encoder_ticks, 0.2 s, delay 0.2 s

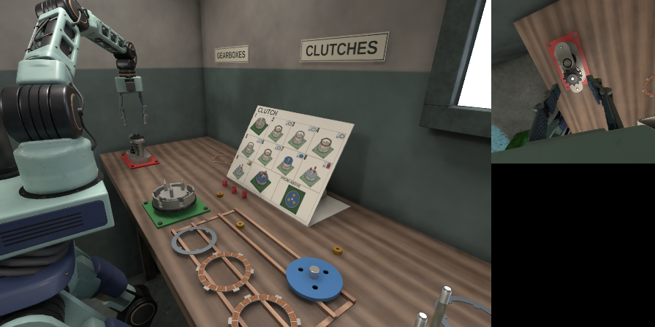R joints -78 50 -27 60 21 74 148, 302 573 186, 0 0 -100, 100 -7 0, 66. Torso joints 353. Base. Camera 64 -641 417, 52 78 -35, 83 -56 0
1164,2621,1746,2733,2287,2886,3733,66,353,0,0,2048

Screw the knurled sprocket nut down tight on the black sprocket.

1170,2606,1743,2690,2279,2942,3741,70,353,0,0,2048
